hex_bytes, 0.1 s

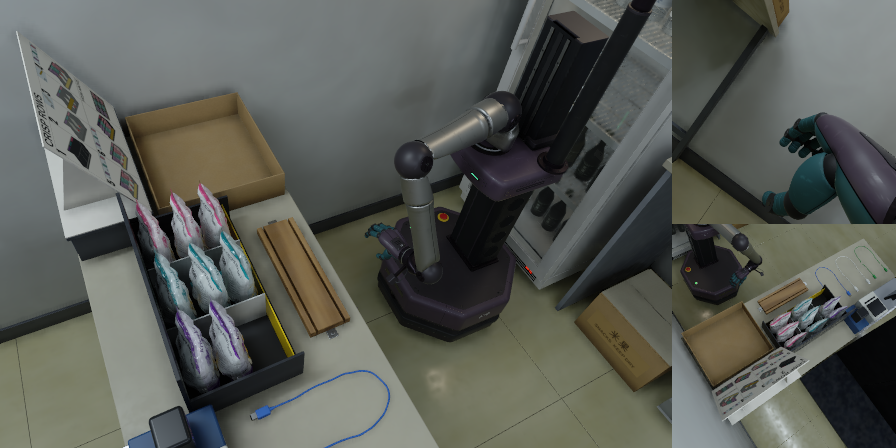R 230 1315 992, -34 82 46, -49 -58 65, 60, tips 15 9 124, 21 84 125, 4 84 125, -13 84 122, -28 87 109. Base. Camera 1896, 6 77 63, 100 -8 0

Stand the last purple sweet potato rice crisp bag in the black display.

7FE7CE851800800800600800800800800800800800800800800800800800800800800800800
